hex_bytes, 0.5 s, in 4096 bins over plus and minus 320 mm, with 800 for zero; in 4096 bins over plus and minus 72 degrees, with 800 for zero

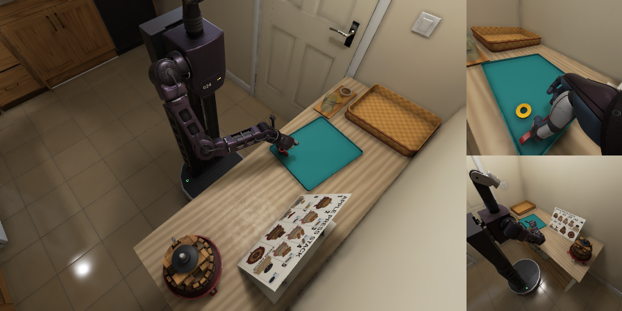R 242 975 687, 21 87 45, 91 0 -42, 31, tips 13 9 91, 13 69 92, 5 37 62, -8 34 56, -17 33 50. Base. Camera 1066, -2 85 53, 100 2 0

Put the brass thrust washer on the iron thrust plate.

87583E92F84C7D776F9B6800800800800800800800800800800800800800800800800800800
